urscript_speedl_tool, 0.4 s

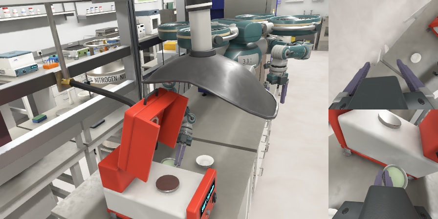R 9 724 954, -32 66 -68, -95 -23 23, 6. L 468 472 1021, 0 100 0, -95 0 -30, 80. Camera 826, -3 42 91, 100 8 0

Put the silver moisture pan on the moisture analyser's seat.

speedl(in_tool([0.014, -0.005, -0.012, -0.03, -0.01, 0.03]), a=5) # right
rq_move(232) # right
speedl(in_tool([0.000, 0.000, 0.000, 0.00, 0.00, 0.00]), a=5) # left
rq_move(0) # left
